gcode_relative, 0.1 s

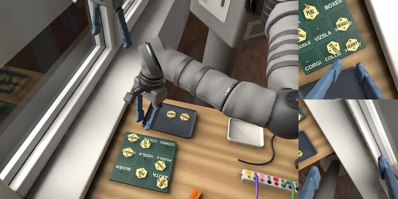R 491 0 1087, 0 0 -100, 54 -84 0, 124. L 472 243 907, 16 6 -99, 33 -94 0, 29. Camera 642 687 1532, -26 -62 -74, -92 39 0

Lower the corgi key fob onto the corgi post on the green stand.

T2 G91 G1 X-11.1 Y-2.6 Z0.0 A-0.4 B0.2 C3.9 S28.6
